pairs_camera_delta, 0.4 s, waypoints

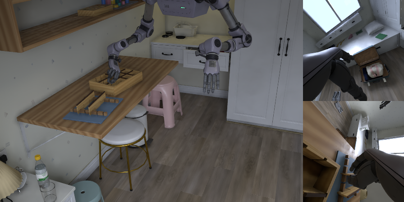R -271 -130 2029, -47 88 7, 61 39 -69, 15, tips 15 32 124, 22 62 125, 5 61 125, -11 40 66, -27 37 59. L 287 -76 1618, -1 91 40, 18 -40 90, 96, tips 15 12 123, 26 -105 124, 5 -106 125, -16 -106 122, -40 -102 103. Base. Camera 1757, -4 -90 -44

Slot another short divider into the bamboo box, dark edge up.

R: position x=-33 y=+34 z=-68 rotation rx=-1.4 ry=-25.5 rz=-13.2 grip=+1 thumb thumb_x=+0 thumb_y=+0 thumb_z=+0 index index_x=+0 index_y=+0 index_z=+0 middle middle_x=+0 middle_y=+1 middle_z=+0 ring ring_x=+0 ring_y=+0 ring_z=-1 little little_x=+0 little_y=+0 little_z=+0 | base forward=+0 left=+0 turn_left=+0.0
